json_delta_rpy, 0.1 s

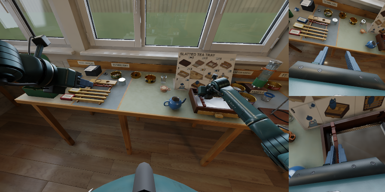R 668 -384 873, 61 -10 -79, -15 -99 0, 11. L 445 230 1108, 73 -14 -67, -18 -98 0, 56. Base. Head 0 39. Camera 115 0 1317, 78 0 -63, 0 -100 0

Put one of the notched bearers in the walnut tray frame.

{"right": {"position": {"x": 0.0, "y": 0.6, "z": -3.6}, "grip": 0.00}}
